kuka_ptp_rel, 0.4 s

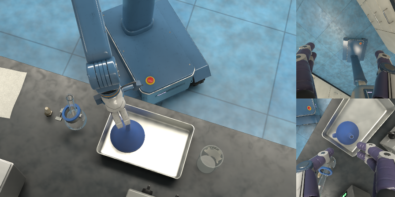R joints 140 35 74 -20 -59 -10, 595 -448 188, 8 12 -99, 99 -9 7, 50, tips 0 -35 146, 12 32 147, -12 33 147. L joints 161 0 82 0 -79 90, 547 227 391, 0 0 -100, 0 -100 0, 126, tips 0 75 145, 12 -74 147, -12 -74 147. Torso joints 756. Camera 1007 -639 1295, -34 24 -91, 46 89 6

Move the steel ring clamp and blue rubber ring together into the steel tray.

R: PTP_REL {A1 10.75, A2 19.69, A3 -3.19, A4 -5.35, A5 -9.23, A6 -1.75}
R: GRIP(112.1)
R: SET_thumb({thumb_x 0.0, thumb_y -17.9, thumb_z -0.1})
R: SET_index({index_x 0.0, index_y 18.8, index_z 0.1})
R: SET_middle({middle_x 0.0, middle_y 16.8, middle_z 0.4})
L: PTP_REL {A1 -0.10, A2 0.37, A3 -0.02, A4 -0.25, A5 0.06, A6 -0.07}
